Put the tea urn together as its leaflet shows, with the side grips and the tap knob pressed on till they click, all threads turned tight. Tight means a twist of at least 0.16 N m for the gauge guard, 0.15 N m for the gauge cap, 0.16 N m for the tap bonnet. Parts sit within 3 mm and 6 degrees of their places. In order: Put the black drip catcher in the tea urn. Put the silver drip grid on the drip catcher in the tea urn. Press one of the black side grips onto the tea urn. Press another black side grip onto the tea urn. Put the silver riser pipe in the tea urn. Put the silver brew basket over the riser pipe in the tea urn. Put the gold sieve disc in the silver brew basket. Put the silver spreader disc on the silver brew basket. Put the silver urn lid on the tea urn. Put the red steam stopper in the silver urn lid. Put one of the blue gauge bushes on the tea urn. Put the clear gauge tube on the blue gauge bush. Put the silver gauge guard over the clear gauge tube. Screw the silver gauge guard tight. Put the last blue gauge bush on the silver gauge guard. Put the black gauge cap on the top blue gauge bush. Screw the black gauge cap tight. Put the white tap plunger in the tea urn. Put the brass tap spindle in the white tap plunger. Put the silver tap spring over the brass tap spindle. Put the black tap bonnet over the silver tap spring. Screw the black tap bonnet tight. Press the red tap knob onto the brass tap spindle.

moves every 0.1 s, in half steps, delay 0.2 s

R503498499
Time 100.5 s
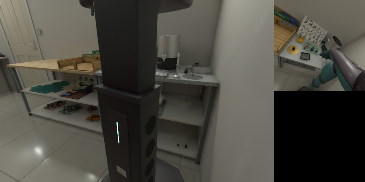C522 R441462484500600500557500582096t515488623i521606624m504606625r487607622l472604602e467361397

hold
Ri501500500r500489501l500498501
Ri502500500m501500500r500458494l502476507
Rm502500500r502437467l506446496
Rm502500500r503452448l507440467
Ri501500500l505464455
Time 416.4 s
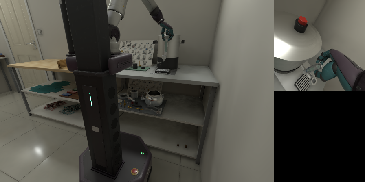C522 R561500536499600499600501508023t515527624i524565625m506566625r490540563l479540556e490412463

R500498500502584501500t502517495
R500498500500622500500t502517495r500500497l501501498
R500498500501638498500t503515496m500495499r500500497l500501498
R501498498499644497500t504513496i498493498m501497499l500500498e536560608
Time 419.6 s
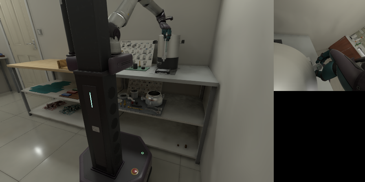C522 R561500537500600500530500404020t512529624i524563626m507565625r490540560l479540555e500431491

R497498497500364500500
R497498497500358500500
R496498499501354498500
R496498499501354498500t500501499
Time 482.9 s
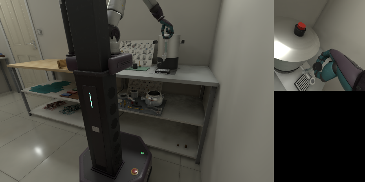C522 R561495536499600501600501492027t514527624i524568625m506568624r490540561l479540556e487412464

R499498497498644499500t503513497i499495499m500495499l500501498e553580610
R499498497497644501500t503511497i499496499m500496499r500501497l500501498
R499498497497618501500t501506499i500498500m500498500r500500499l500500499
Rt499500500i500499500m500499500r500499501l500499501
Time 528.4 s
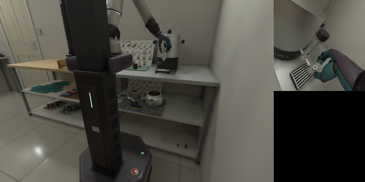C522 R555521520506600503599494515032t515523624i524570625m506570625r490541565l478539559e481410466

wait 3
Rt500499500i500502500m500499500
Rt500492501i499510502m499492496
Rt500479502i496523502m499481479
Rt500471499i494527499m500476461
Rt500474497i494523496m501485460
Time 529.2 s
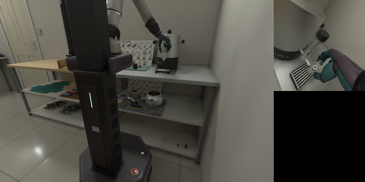C522 R555521520506600503599494515037t514518625i523578627m505564622r490540566l478539559e481410465

Ri495513496m501496477
Rm501498492
Rt501498500m500499495
hold
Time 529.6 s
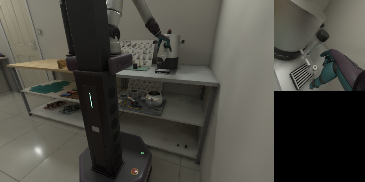C522 R555521520506600503599494515071t514489623i516605624m506544578r490540566l478539559e481410465

hold
R482496504t500513502i500481502
R462494512500502500500t500515502
R431490522499504502500t500513501i500485501
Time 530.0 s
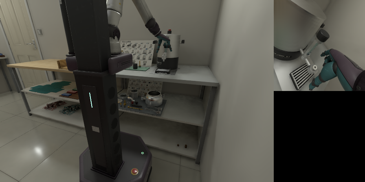C522 R555521520506600503599494515071t515488623i515605624m506543574r490540566l478539559e481410465

R408488534499506502500i500488500
R390488542499506502500i500488500
R380492551499508504500t500503498i500489500
R384502565499508504500t500509500i500488500
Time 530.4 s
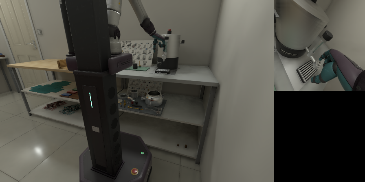C522 R543520524505600502599494513043t515504625i515581626m506543574r490540566l478539559e477409464

R392514579499508504500t500511500i500488500
R406528592499508504500t500511500i500494500e505524570
R420536601499510504500t499510500i500495500
R435546609499510504500t500511500
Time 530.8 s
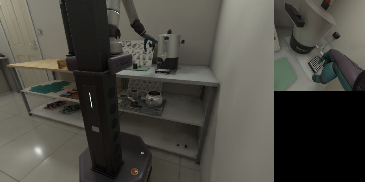C522 R525521535504600502600496508026t516514625i515567626m506543574r490540566l478539559e473409467

R444552612499508504500t500511500
R452556614499508504500t500502499i500496499
R456558614499508504500t500505499i501492498m500500498r500500498l501500499
R461558607t500502500i500499500m500501500r499500500l501500500
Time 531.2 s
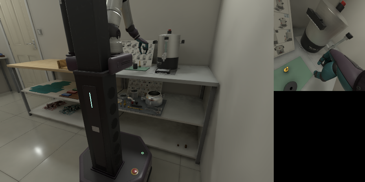C522 R514528553502600500600498503012t515526625i515564626m506543574r490540566l478539559e474416482

R465556594501506503500t500506499i500497499m500501500r500500499
R476550564t501509498i501495498m500500497r500500497l500500498
R488542534t500501500i500504500m500500501r500500501l500500501
R496526511l500500501
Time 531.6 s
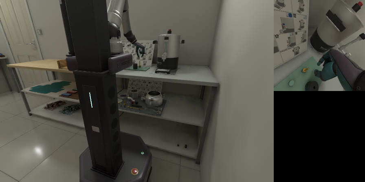C522 R507538570500600499600500499006t515531624i516558624m506544573r490540565l479539559e474427499

Rm500500502r500500502
Ri499502501
R501500498
hold
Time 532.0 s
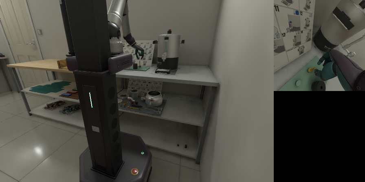C522 R506542573500600500600500499008t515531624i515563625m506544574r490540566l479539559e473432504

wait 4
R503498497
hold
hold
R501508498
R501518498
R501530498499502502500
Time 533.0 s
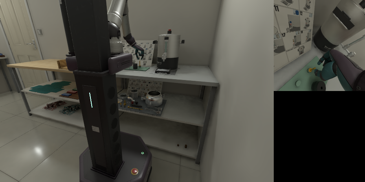C522 R506542573500600500600500499008t515530624i515563625m506544574r490540566l479539559e474432504

R501536498t500504500i501495500e509524518
R499534497
R501526498500500500500t500504500i501495500
R501516496t499503500i500495500
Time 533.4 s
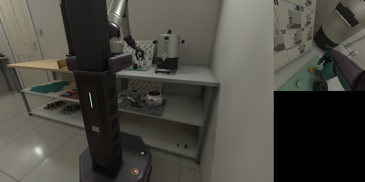C522 R506546573500600500600500498007t515531624i515562626m506544574r490540566l479539559e474435506

Rt499503500i500495500
Rt500503500i501494500
Rt501500500i500497499
Rt501504498i501494497m500500499r500500499l500500499
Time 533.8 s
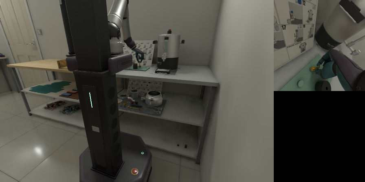C522 R506550573500600500600500498000t515536624i516556626m506544574r490540566l479539559e474437507

Rt501509497i501492496m500500497r500500497l501500497
hold
Rt501510497i502492497m500500497r500500497l501501497
R501498498t501508498m500500497r500500497
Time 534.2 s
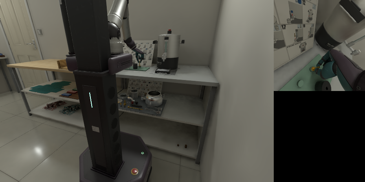C522 R506550573500600500600500498000t515535624i516553625m506544573r490540565l479539558e474437507

Ri501491497m500500497r500500497l500500498
Rm500500497r500500497l500500498
hold
R501490498m500500497r500501497l500501498
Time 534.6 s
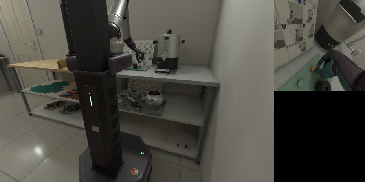C522 R506550573500600500600500498000t515537624i517554626m506544569r490540561l479540555e474437507

R501474498
R502454494m500500497l500501498
R505436487m500501498r500501499
R513430464
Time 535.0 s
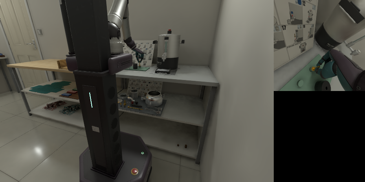C522 R506549573500600500600500498000t515537624i516554625m506544565r490541558l479540552e474436507

R526430433
R536436402m500500499r499501499l500501499
R545440382
R550442374e510432400
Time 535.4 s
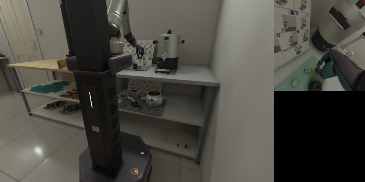C522 R508539569500600500600500498000t515537624i516554625m506545563r490542557l478541551e474429500

R555444373
R564444376
R572442383
R586440394
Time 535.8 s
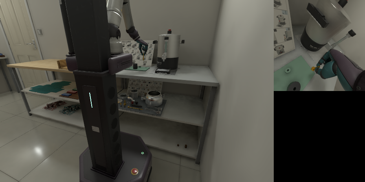C522 R516529550500600500600500498000t515537624i516554625m506545563r490542556l478542550e475417484

R598438407
R610436422497500501500
R618436435
R620440447
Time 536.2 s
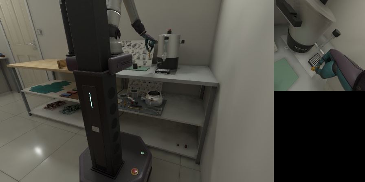C522 R529520532499600500600501498000t515537624i516554625m506545563r490542556l478542550e475410468

R618446452
R595466463
R561496477501500498500
R528516486
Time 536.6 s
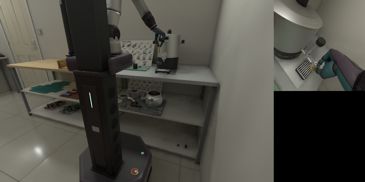C522 R548510523499600499600501498000t515537624i516554625m506545563r490542556l478542550e477409462

hold
R501508496
hold
hold
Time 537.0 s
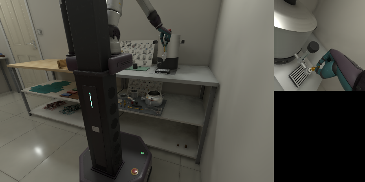C522 R556510520499600499600501498000t515537624i516554625m506545563r490542556l478542550e480409463

hold
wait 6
R498506499497500501500
R497512501497500503500
R497516501497500503500
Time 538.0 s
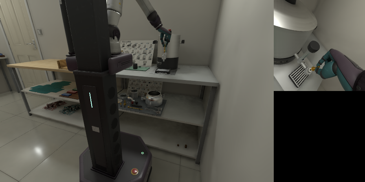C522 R556511520499600499600501498000t515537624i516554625m506545563r490542556l478542550e480409463

R498514499
R499510497
hold
hold
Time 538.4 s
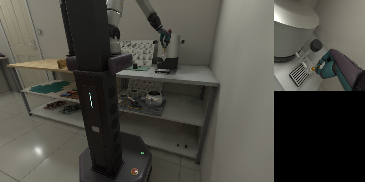C522 R556513521498600497600502498000t515537624i516554625m506545563r490542556l478542550e481410465

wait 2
R499506497
R499514497
R501518498
R501516498
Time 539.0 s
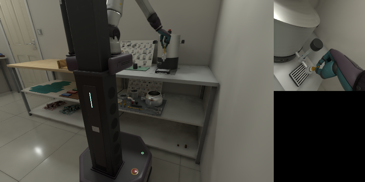C522 R556514521498600497600502498000t515537624i516554625m506545563r490542556l478542550e481410465

hold
hold
R499500497
hold
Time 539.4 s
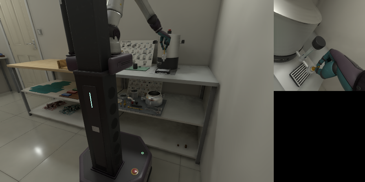C522 R556517521498600497600502498000t515537624i516554625m506545563r490542556l478542550e482411467

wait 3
Rt501504499i501496499
Rt501500500i500499500
Rt500498500i500502500
Rt500496500i500504500
Rt500493500i499509499m500500502r500499502l500499501
Rt500495500m500497504r501497503l501498505
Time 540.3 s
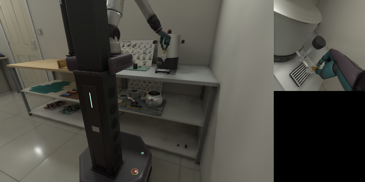C522 R555517521498600497600502498000t515535624i516556626m506545563r490542556l478542550e482411467

Rt500498500i499505500m500499507r500499506l500499504
Rm500500504r500500504l501499505
R501490498m500500502r500500503l501499504
R501474498i500499500m500500502r500500502
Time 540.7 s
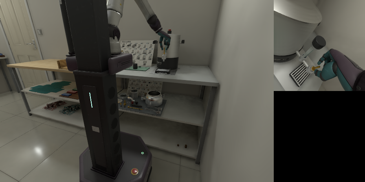C522 R555517521498600497600502498009t515530624i515564625m506543568r490540561l478540555e482411467

R501462498r500500502l500500502
R499456497m500500502r500500502l500500502
R499464497m500500502r500500502
R498476499m500500502r500500502
